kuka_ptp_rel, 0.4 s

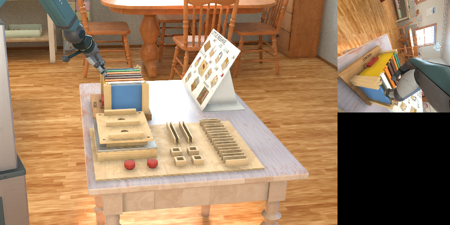R joints 57 47 95 -10 -47, 411 -573 207, -20 -51 -84, 93 -36 0, 16, tips 15 25 125, 15 69 126, 6 43 74. Torso joints 716. Base. Camera -1398 102 804, 82 -44 -37, -46 -89 2

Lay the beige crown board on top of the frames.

PTP_REL {A1 -0.06, A2 0.10, A3 -0.13, A4 0.06, A5 0.01}
SET_base({forward -119.9, left -2.3, turn_left 2.24})
